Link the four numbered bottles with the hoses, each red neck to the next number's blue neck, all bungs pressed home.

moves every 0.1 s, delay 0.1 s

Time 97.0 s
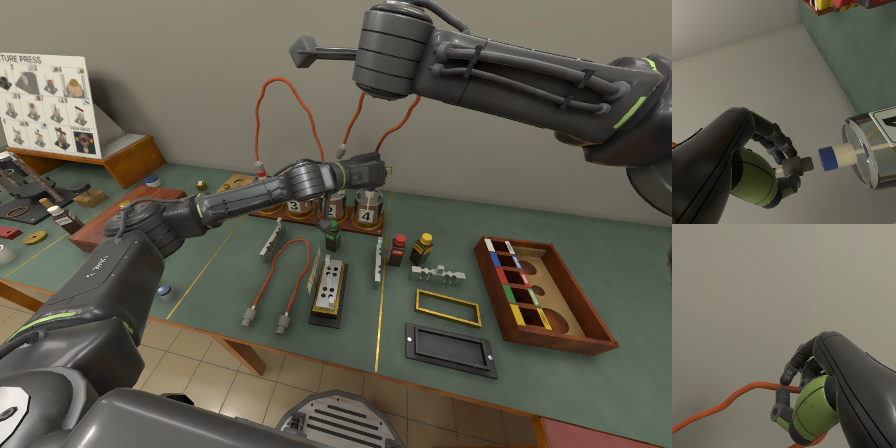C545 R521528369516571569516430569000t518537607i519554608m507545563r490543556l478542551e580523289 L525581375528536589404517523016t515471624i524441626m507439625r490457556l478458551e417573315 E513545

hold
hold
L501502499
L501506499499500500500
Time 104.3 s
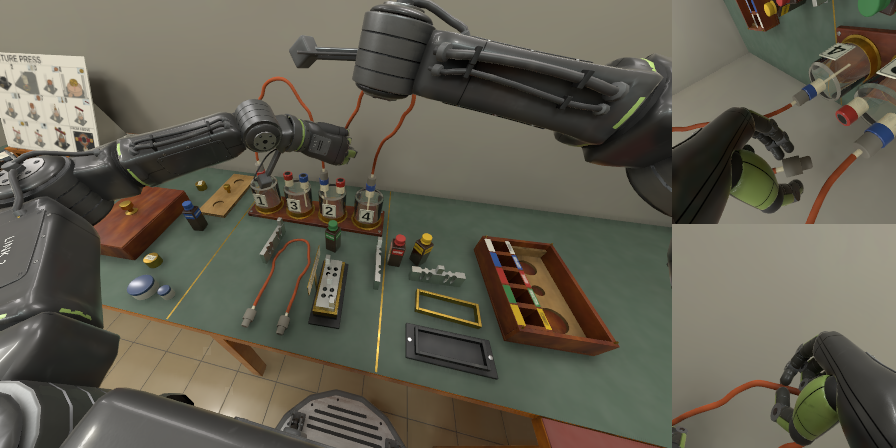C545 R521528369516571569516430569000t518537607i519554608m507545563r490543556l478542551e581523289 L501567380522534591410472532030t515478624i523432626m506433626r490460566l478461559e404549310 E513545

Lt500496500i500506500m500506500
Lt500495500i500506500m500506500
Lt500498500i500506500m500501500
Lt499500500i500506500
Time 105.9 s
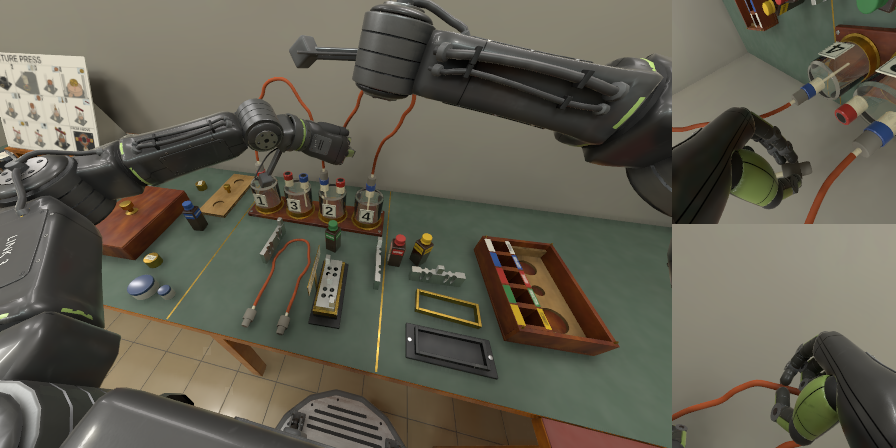C545 R521528369516571569516430569000t518537607i519554608m507545563r490543556l478542551e581523289 L501567380522534591410472532015t516472624i523446625m507439626r490460564l479461557e404549311 E513545

Li500477501m499480499r500500502l500500502
Lt499510500i500480501m499486500
Lt500503500
Li501496500m500499500
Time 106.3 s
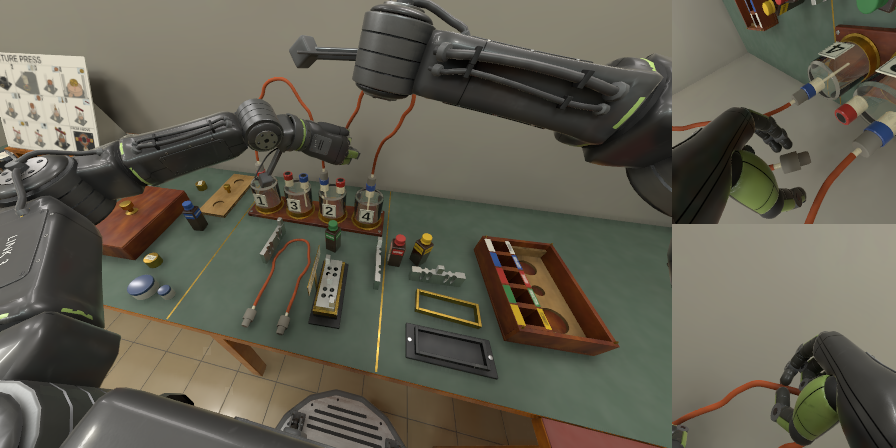C545 R521528369516571569516430569000t518537607i519554608m507545563r490543556l478542551e581523289 L501567380522534591410472532051t515488624i523423626m506419625r490460565l479461559e404549311 E513545

hold
hold
hold
hold
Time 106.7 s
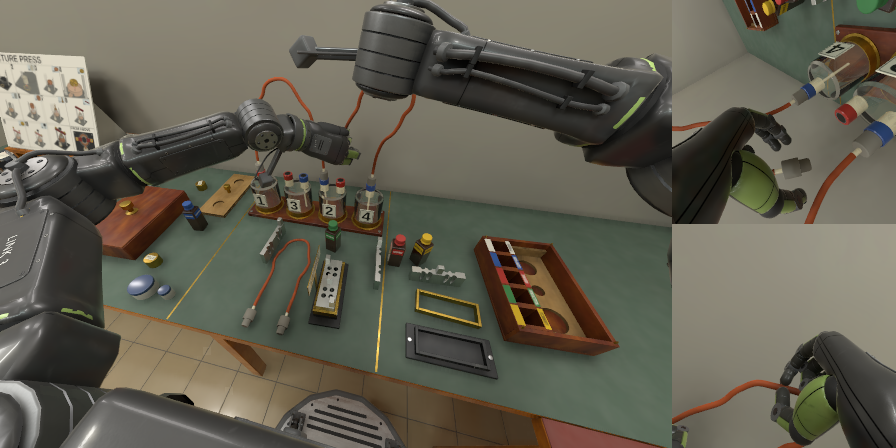C545 R521528369516571569516430569000t518537607i519554608m507545563r490543556l478542551e581523289 L501567380522534591410472532054t515488625i524419626m506419625r490460566l479461559e404549311 E513545

hold
hold
hold
L500497494
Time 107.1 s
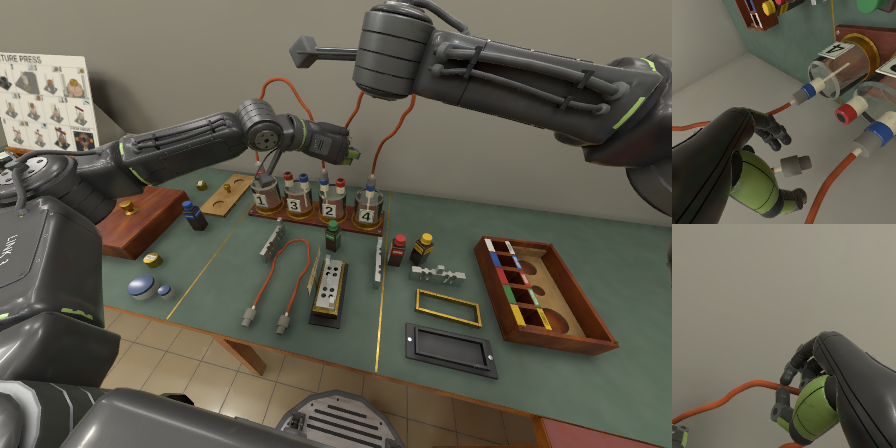C545 R521528369516571569516430569000t518537607i519554608m507545563r490543556l478542551e581523289 L501567380522534591410472532054t515488625i524419626m506419625r490460566l479461559e404549311 E513545

L499495490
L498494487
L498494486
L498494486
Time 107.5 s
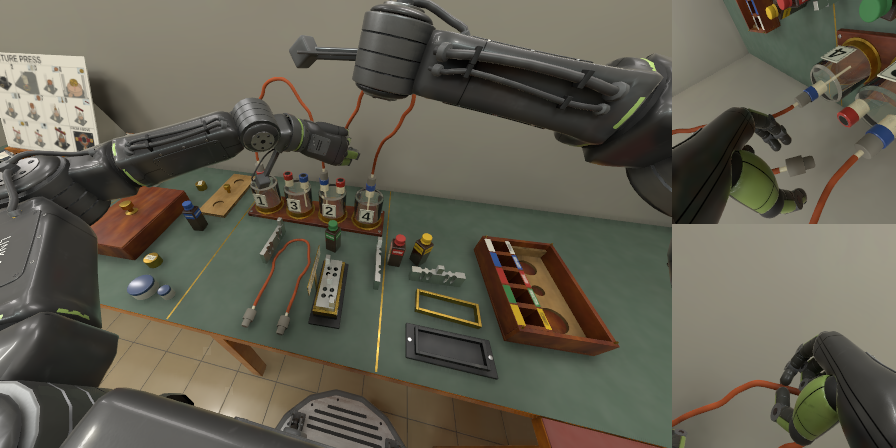C545 R521528369516571569516430569000t518537607i519554608m507545563r490543556l478542551e581523289 L501566377522534591410472532054t515488625i524419626m506419625r490460566l479461559e402549309 E513545

L498495487
L499496491
hold
hold
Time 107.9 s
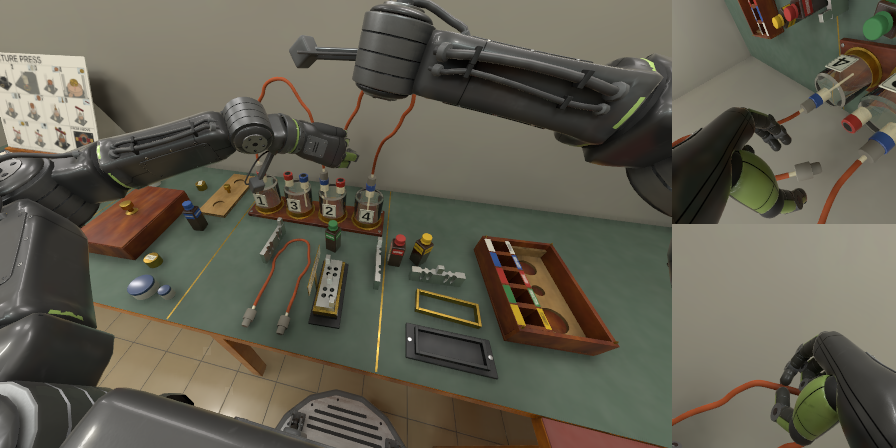C545 R521528369516571569516430569000t518537607i519554608m507545563r490543556l478542551e581523289 L500564373522534591410472532054t515488625i524419626m506419625r490460566l479461559e400548308 E513545

hold
hold
hold
hold
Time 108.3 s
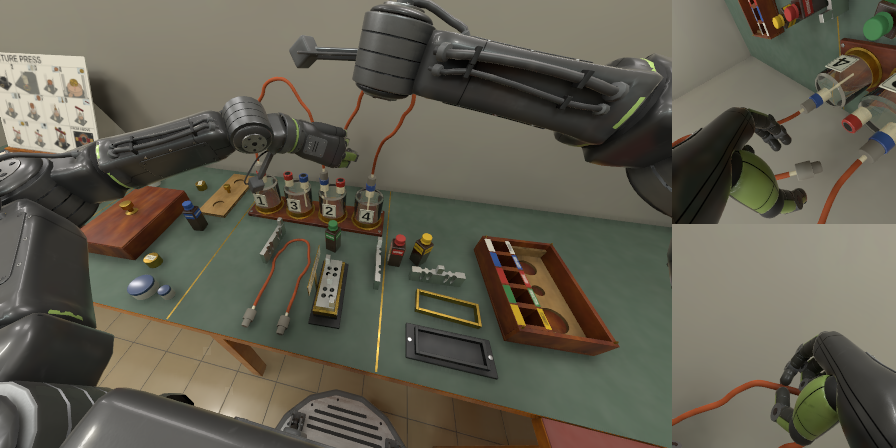C545 R521528369516571569516430569000t518537607i519554608m507545563r490543556l478542551e581523289 L499564372522534591410472532054t515488625i524419626m506419625r490460566l479461559e400548308 E513545

hold
hold
hold
hold
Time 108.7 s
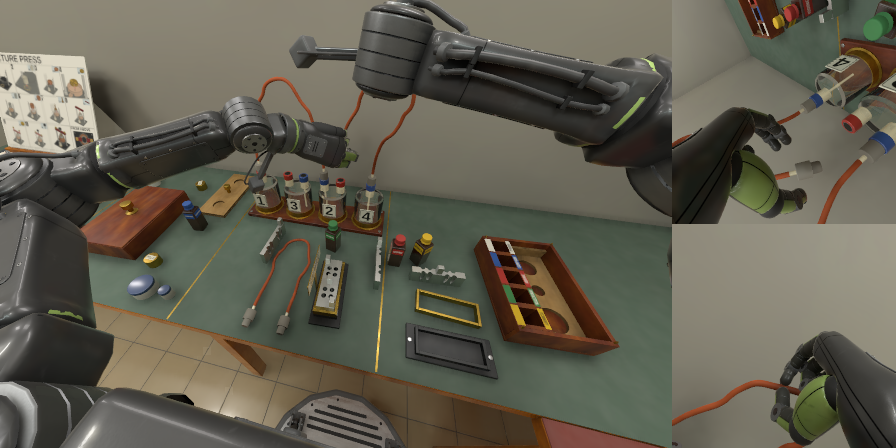C545 R521528369516571569516430569000t518537607i519554608m507545563r490543556l478542551e581523289 L499564372522534591410472532054t515488625i524419626m506419625r490460566l479461559e400548308 E513545

L503502507t500494500i500505500m500505500
L506506515500499500500e508499506
L507507518i500505500m500505500
L506505517500500500500t500495500i500506500m500505500
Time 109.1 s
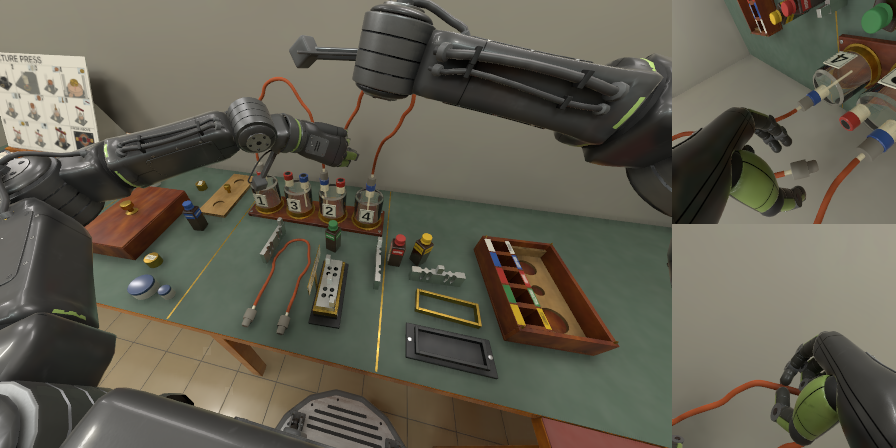C545 R521528369516571569516429569000t518537607i519554608m507545563r490543556l478542551e581523289 L501565376522534591409472532046t515484625i524423626m506422625r490460566l479461559e402548309 E513545

L503503509i500506500m500505500
Lt500496500i500506500m500505500
Lt500496500i500506500m500505500
Lt500495500i500506500m500505500
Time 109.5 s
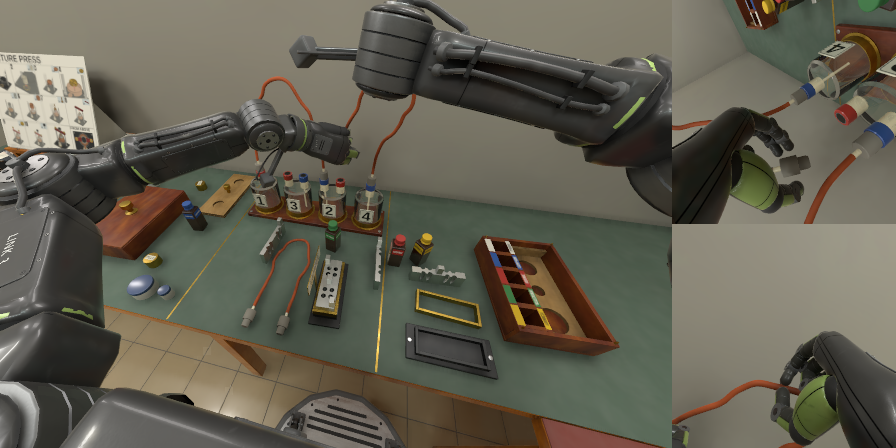C545 R521528369516571569516430569000t518537607i519554608m507545563r490543556l478542551e581523289 L502567381522534591409473532035t515479625i524430626m506428625r490460566l479461559e404548311 E513545

L501499499t500495500i500506500m500505500
Lt500495500i500506500m500505500
Lt500495500i500506500m500505500
Lt500495500i500506500m500505500
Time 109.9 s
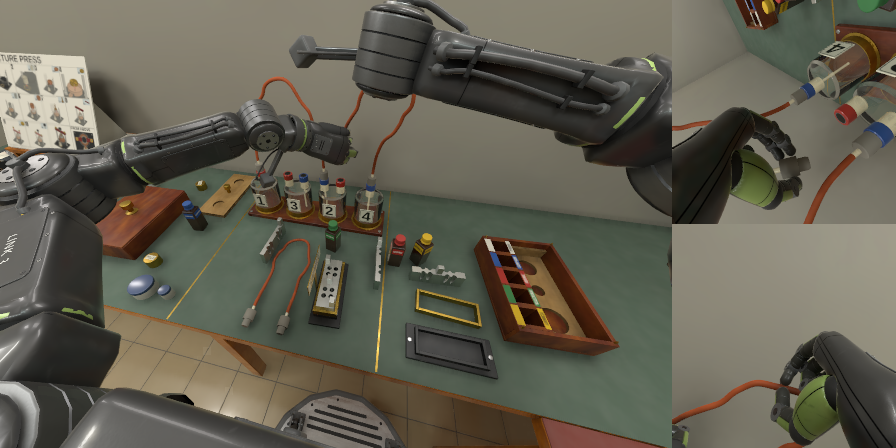C545 R521528369516571569516430569000t518537607i519554608m507545563r490543556l478542551e581523289 L502567381522534591409472532022t515473625i524438626m506435625r490460566l479461559e404548311 E513545

Lt500499499i499501499m500505500
Lt500494498i499504498m500502499
Lt501483495i498508497m500505497r500500498l500500499
Lt502474491i498512496m500508495r500500497l501500497
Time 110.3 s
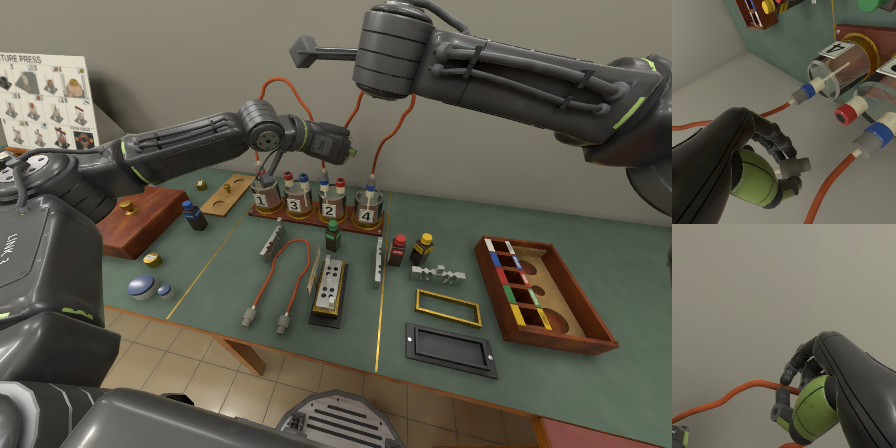C545 R521528369516571569516430569000t518537607i519554608m507545563r490543556l478542551e581523289 L502567381522534591409472532019t515473625i524440625m506438626r490460566l479461559e404548311 E513545

Lt503473490i498514495m499511495
Lt503474491r500500497l501499497
L501498499r500500497
Rt500503498i500499498m500499503r500499501l500499501 Lt503475491l500500498
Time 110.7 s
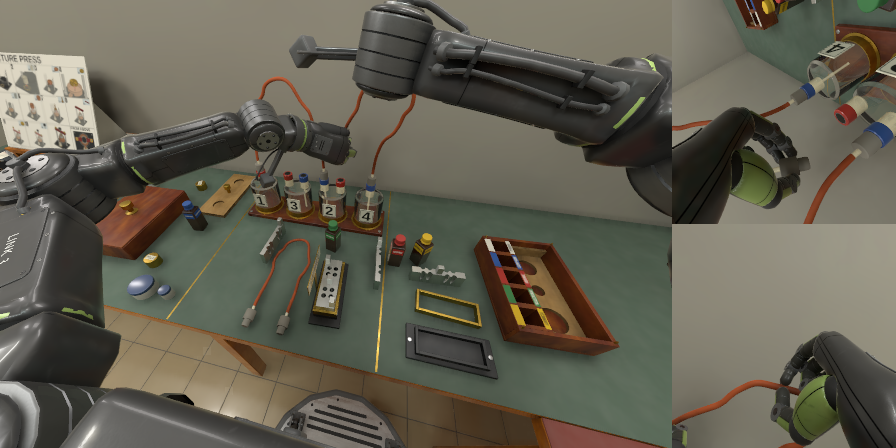C545 R521528369516571569516430569000t518537607i519554608m507545563r490543556l478542551e581523289 L502567381522534591409472532016t515470624i525440625m506438625r490460563l479460556e404548311 E513545

Rt500495499i499508499m500498507r500499504l501499502 Lr500500497l500500498
Rt499488501i498514500m500499507r500498505l501498507
Rt499487500i498514500m500500508r500498508 Lr500499497l500499498
Rt500492500m500500506
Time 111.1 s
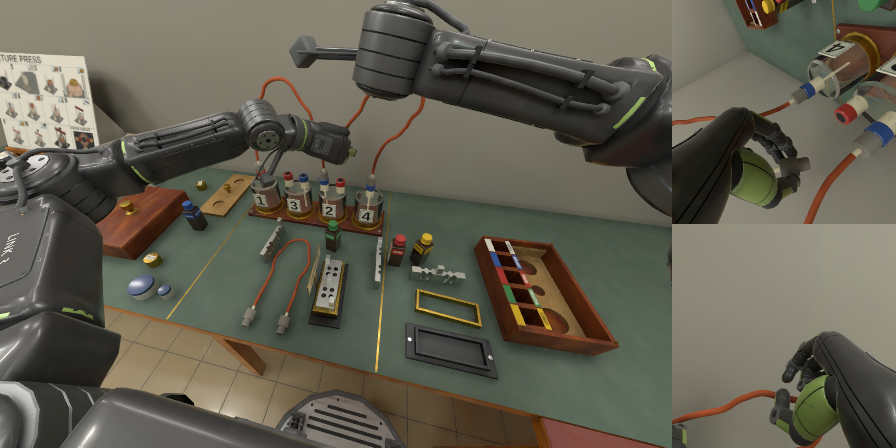C545 R521528369516571569516430569010t517529607i518564608m507544569r490542561l479540556e581523289 L502567381522534591409472532016t515471624i525441625m506438625r490460559l479460553e404548311 E513545

Rt500497499i500503500r500498503l500499502
Rr500500502l500500501 Lr499499499l500499499
Rl500500501
hold
R501498497 L500499498r500499499
